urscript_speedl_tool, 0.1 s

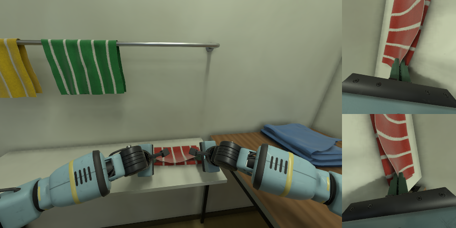R 121 405 489, -27 62 73, -6 -77 63, 2. L -78 407 474, 17 63 76, 7 76 -64, 3. Base. Head 0 22. Camera 415, 0 37 93, 100 0 0

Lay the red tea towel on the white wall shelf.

speedl(in_tool([0.004, 0.016, 0.001, 0.00, 0.00, 0.00]), a=5) # right
rq_move(201) # right
speedl(in_tool([0.001, -0.012, -0.006, 0.00, 0.00, 0.00]), a=5) # left
rq_move(206) # left
set_base([0.000, 0.000, 0.00])
set_head([0.00, 0.00])
